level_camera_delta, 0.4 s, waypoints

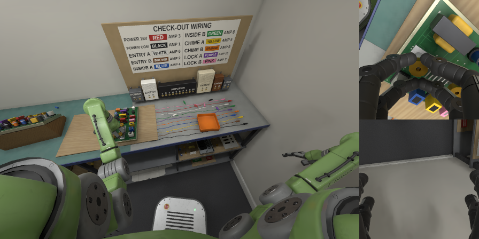R 566 592 164, 0 100 0, -12 0 99, 126, tips 18 -74 147, 18 74 147, -18 74 147, -18 -74 147. L -371 644 398, 6 100 6, -71 0 70, 3, tips 18 8 144, 18 -11 144, -18 -5 142, -18 5 142. Base. Camera 719, 0 79 62, 100 0 0

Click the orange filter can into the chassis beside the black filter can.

R500500501500500500500m500500500 L501501501500500500497t499485493i504527486m500520489r500480489 B500500500
